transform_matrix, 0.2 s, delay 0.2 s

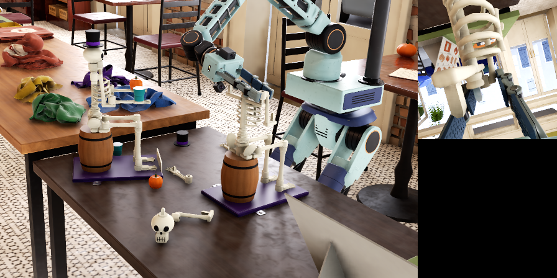R 598 314 323, -8 96 -25, -100 -8 0, 35. Base. Camera 1569 1392 741, -56 -75 -36, -81 59 4
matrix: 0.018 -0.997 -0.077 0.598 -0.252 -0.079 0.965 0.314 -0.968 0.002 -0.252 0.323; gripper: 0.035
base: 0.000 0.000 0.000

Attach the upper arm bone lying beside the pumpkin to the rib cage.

matrix: 0.018 -0.997 -0.077 0.598 -0.251 -0.079 0.965 0.314 -0.968 0.002 -0.252 0.314; gripper: 0.033
